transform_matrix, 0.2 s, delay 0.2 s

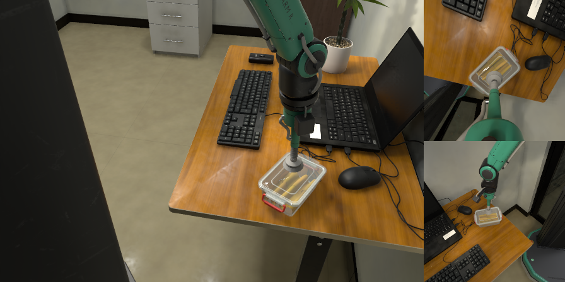R 8 -549 98, -1 -12 -99, -37 -92 11, 40. Camera -365 -88 636, 64 -42 -64, -55 -83 0
matrix: 0.928 -0.373 -0.010 0.008 -0.372 -0.921 -0.120 -0.549 0.035 0.115 -0.993 0.098; gripper: 0.040

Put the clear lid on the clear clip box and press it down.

matrix: 0.929 -0.367 -0.036 0.010 -0.353 -0.856 -0.379 -0.537 0.108 0.364 -0.925 0.138
